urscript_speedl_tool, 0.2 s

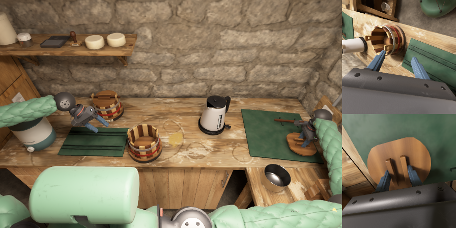R 781 910 693, 0 100 0, 13 0 99, 45. L -360 727 647, 56 83 0, -83 56 0, 70. Base. Camera 1873, 0 70 71, 100 0 0

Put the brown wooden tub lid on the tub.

speedl(in_tool([0.006, -0.003, -0.238, 0.01, 0.00, -0.04]), a=5) # right
rq_move(173) # right
speedl(in_tool([0.000, 0.000, 0.000, 0.00, 0.00, 0.00]), a=5) # left
rq_move(92) # left
set_base([0.000, 0.000, 0.00])
